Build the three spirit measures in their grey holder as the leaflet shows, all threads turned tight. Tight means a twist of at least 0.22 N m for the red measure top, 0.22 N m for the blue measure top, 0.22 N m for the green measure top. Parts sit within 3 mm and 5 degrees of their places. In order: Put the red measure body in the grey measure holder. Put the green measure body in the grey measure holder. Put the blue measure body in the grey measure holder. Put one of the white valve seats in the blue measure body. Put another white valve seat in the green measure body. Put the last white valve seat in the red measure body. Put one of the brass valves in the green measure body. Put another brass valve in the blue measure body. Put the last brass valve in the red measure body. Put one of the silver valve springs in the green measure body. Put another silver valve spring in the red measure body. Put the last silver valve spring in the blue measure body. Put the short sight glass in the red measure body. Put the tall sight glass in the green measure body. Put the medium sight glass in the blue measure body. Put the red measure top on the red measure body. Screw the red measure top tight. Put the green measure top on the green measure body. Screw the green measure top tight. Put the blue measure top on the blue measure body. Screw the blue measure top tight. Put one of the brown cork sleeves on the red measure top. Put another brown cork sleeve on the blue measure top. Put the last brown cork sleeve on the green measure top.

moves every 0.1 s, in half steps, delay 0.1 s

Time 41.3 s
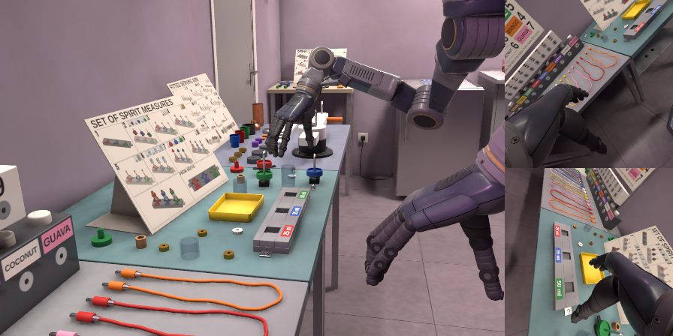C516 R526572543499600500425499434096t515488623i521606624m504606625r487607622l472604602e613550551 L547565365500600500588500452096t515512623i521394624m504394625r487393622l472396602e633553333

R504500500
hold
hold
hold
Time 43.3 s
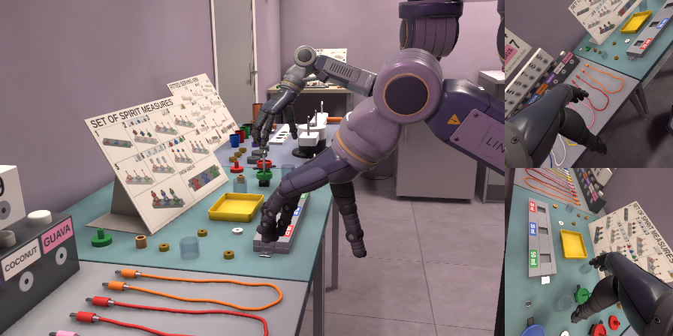C516 R516572576500600500418500443096t515488623i521606624m504606625r487607622l472604602e603550574 L516565396500600500582500442096t515512623i521394624m504394625r487393622l472396602e596553355

B546452464
B546452464
B545452465
B543454466
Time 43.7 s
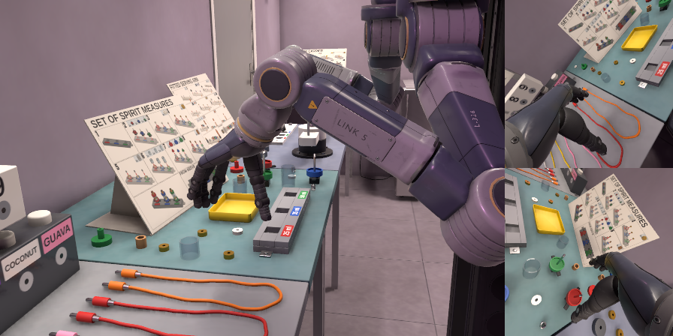C516 R509572609500600500412500452096t515488623i521606624m504606625r487607622l472604602e596550596 L488565430500600500575500433096t515512623i521394624m504394625r487393622l472396602e565553379

R504498500 B540458468
B537462471
B533466475
B528471479
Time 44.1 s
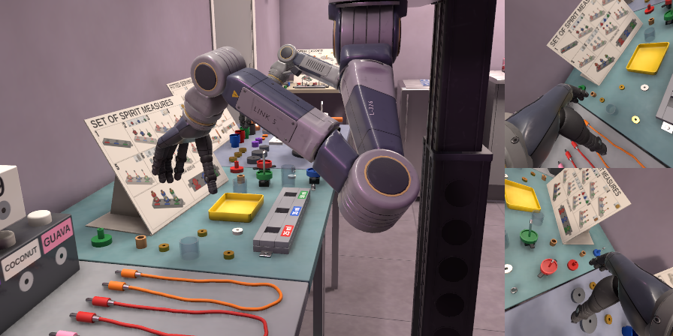C516 R506573641500600500407500462096t515488623i521606624m504606625r487607622l472604602e591550621 L466565466500600500567500426096t515512623i521394624m504394625r487393622l472396602e534553409

B522478483
B515485488
B508491493
hold
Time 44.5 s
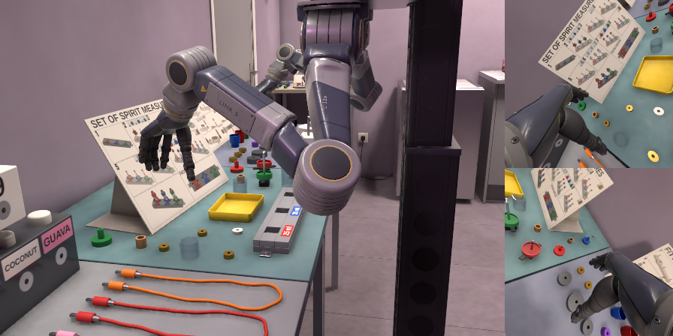C516 R506573655500600499406500467096t515488623i521606624m504606625r487607622l472604602e590550629 L458565482500600499563499423096t515512623i521394624m504394625r487393622l472396602e525553420

hold
hold
hold
hold
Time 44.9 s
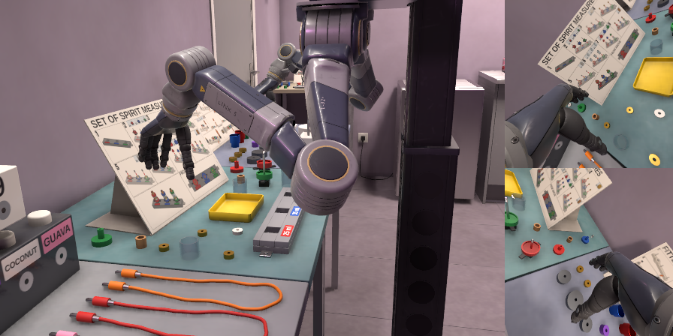C516 R507572655500600500406500467096t515488623i521606624m504606625r487607622l472604602e590550629 L458565482500600500563500423096t515512623i521394624m504394625r487393622l472396602e525553420

hold
hold
hold
hold
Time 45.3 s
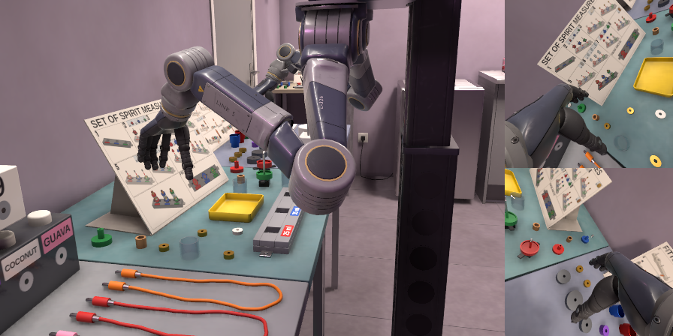C516 R506572655500600500406500467096t515488623i521606624m504606625r487607622l472604602e590550629 L458565482500600500563500423096t515512623i521394624m504394625r487393622l472396602e525553420

hold
Ri501500500m501500500r500484501l500495502
Ri502500500r500456492l502471507
Rm502500500r502437465l506442492
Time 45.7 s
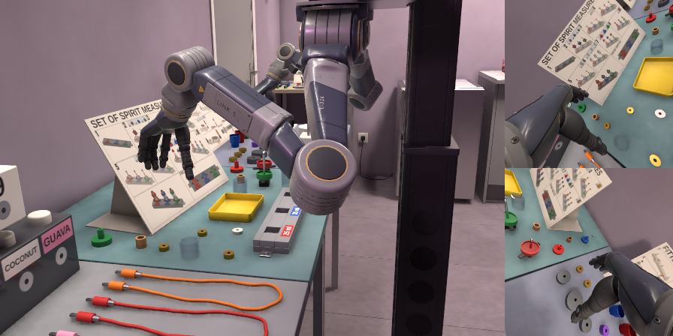C516 R506572655500600500406500467096t515488623i521606624m504606625r487604622l472603603e590550629 L458565482500600500563500423096t515512623i521394624m504394625r487393622l472396602e525553420

Ri502500500r503451448l507440464
Rr503476456l505465455
Rr501496478l501492466
Rl500501488
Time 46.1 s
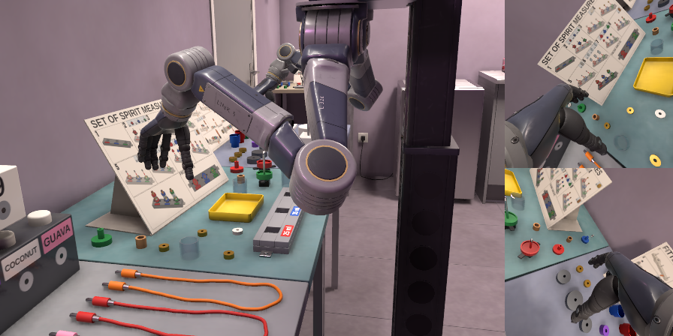C516 R506572655500600500406500467096t515488623i524605624m506606625r490540572l479538569e590550629 L458565482500600500563500423096t515512623i521394624m504394625r487393622l472396602e525553420

Rt500502501i500496501m500498500r500501496l501500494
R501498488500494500500t500510501i500486501m500489500
R501496474500484500500t500511501i500486501m500488500l500500497
R500498458500474500500t500514501i500489500m500488500
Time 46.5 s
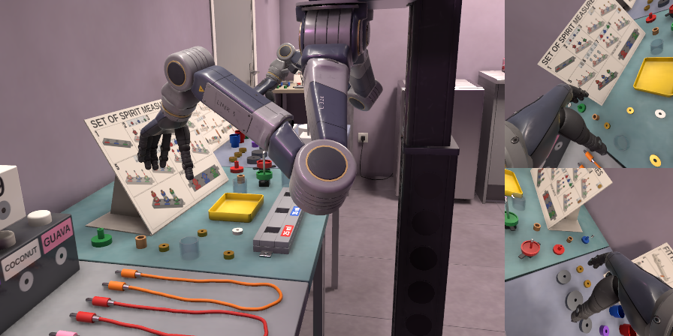C516 R506572653500600500407500464089t515494624i524596626m506600625r490540567l479539560e590550629 L458565482500600500563500423096t515512623i521394624m504394625r487393622l472396602e525553420

R501502444500468500500t500512500i500491500m500488500
R501506432500466500500t500506500i500496500m500490500
R500510422500466500500t500505500i500496500m500495500e498510492
R502512412500466500500i500500499e497512490
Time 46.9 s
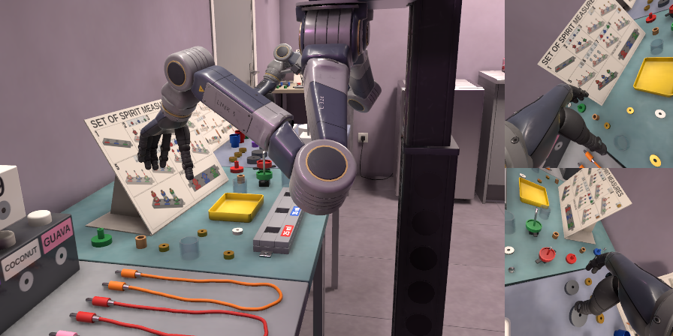C516 R506573640500600500418500442065t515506624i524586626m506586625r490540566l479539560e589552628 L458565482500600500563500423096t515512623i521394624m504394625r487393622l472396602e525553420

R503514408500466500500t500511500i500496500m500497500r500500498l500500499e495518484
R504514414500466500500t500501500i500499500m500499500r500500499l501500500e491516486
R504512424498466500500t500509499i500494500m500494499r500500498l500500499e490510493
R505514436498466500500t500497500i500501500m501500500r500500501l500500501
